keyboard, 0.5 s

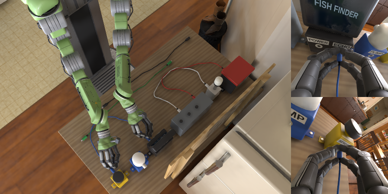R -182 1410 215, 25 41 -88, -53 -70 -48, 0, tips 18 -5 145, 18 4 145, -18 9 146, -18 -9 146. L -15 1406 368, 45 57 -68, -69 -25 -68, 0, tips 18 7 146, 18 -7 146, -18 -10 147, -18 10 146. Base. Camera 1469, -1 92 38, 100 2 0

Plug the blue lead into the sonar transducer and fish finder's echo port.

R> d9 r3 s10 L> d9 r2 s9
